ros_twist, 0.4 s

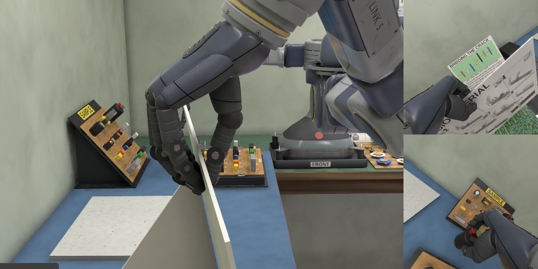R 617 -386 173, 5 1 -100, 97 24 5, 32, tips 15 22 124, 24 69 125, 6 69 125, -10 42 56, -22 41 51. L 170 715 377, -3 -10 -99, -97 -24 5, 0, tips 15 -39 124, 21 -52 125, 4 -50 124, -12 -48 122, -28 -50 109. Base. Camera 7 1209 531, 30 -93 -22, -95 -30 -3

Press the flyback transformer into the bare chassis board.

right_twist: {linear: {x: -0.045, y: -0.284, z: -0.006}, angular: {x: 0.01, y: 0.00, z: 0.02}}
right_gripper: {position: 0.018}
right_thumb: {thumb_x: 0.000, thumb_y: 0.000, thumb_z: 0.000}
right_index: {index_x: 0.000, index_y: 0.000, index_z: 0.000}
right_middle: {middle_x: 0.000, middle_y: 0.000, middle_z: 0.000}
right_ring: {ring_x: 0.000, ring_y: 0.000, ring_z: 0.000}
right_little: {little_x: 0.000, little_y: 0.000, little_z: 0.000}
left_twist: {linear: {x: 0.000, y: -0.001, z: 0.000}, angular: {x: 0.00, y: 0.00, z: 0.00}}
left_gripper: {position: 0.000}
left_thumb: {thumb_x: 0.000, thumb_y: 0.000, thumb_z: 0.000}
left_index: {index_x: 0.000, index_y: 0.000, index_z: 0.000}
left_middle: {middle_x: 0.000, middle_y: 0.000, middle_z: 0.000}
left_ring: {ring_x: 0.000, ring_y: 0.000, ring_z: 0.000}
left_little: {little_x: 0.000, little_y: 0.000, little_z: 0.000}
cmd_vel: {linear: {x: 0.000, y: 0.000}, angular: {z: 0.000}}
